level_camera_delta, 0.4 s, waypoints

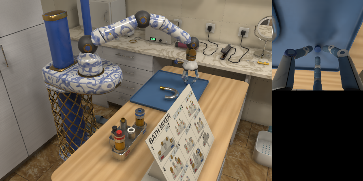R 321 768 1388, 0 100 1, 80 0 60, 33, tips 0 -25 147, 21 13 147, -21 12 147. Base. Camera 810, -1 52 86, 100 2 0

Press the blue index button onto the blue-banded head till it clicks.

R501515501500500500499t500500500i500500500m500500500 B500500500
